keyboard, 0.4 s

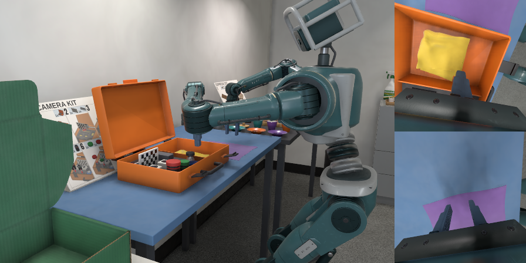R 173 357 1637, 0 100 1, 87 0 -50, 40. L 6 328 1302, 6 99 10, 89 -1 -46, 0. Base. Camera 417, 0 21 98, 100 -1 0

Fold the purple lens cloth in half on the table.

L> d7 r14 w23 k2 e1 j1 z40
